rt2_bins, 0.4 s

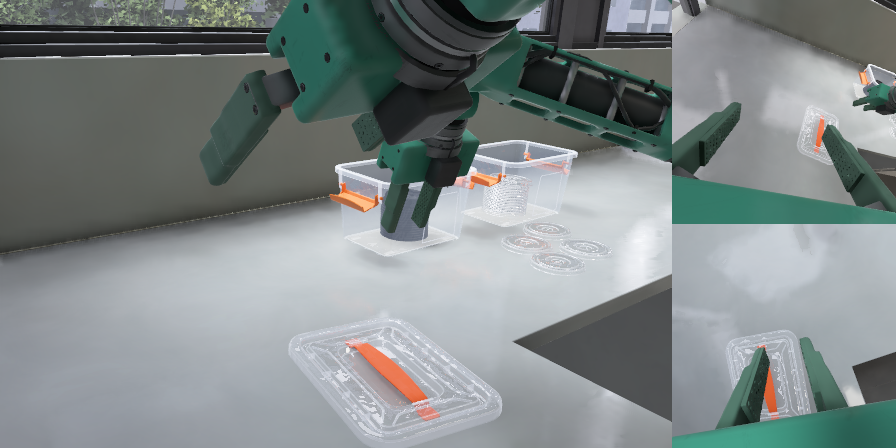R 408 -333 1056, 20 -31 -93, -83 -56 1, 38. L 495 75 1240, 49 -64 -59, -76 -65 8, 104. Base. Camera 448 476 1321, 6 -95 -31, -100 -7 3

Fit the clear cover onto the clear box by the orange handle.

0 131 193 80 127 127 121 161 128 128 128 128 128 128 0 128 128 128
